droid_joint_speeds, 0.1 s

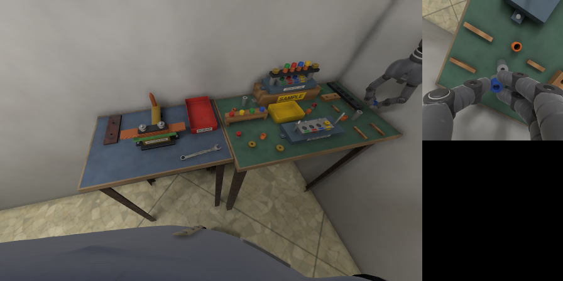R joints 122 51 -127 89 -79 16 70, 819 -515 115, 4 -5 -100, 59 81 -2, 7, tips 0 -14 176, 15 15 177, -15 18 178. Torso joints 548. Base. Camera 127 13 555, 57 16 -80, 27 -96 -1

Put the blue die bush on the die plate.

[0.13, 0.01, 0.10, 0.47, -0.07, -0.03, 0.21, 1.00, 0.000, 0.000, 0.000, 0.000, 0.000, 0.000, 0.000, 0.000, 0.000, -0.001, 0.000, 0.000, 0.00]
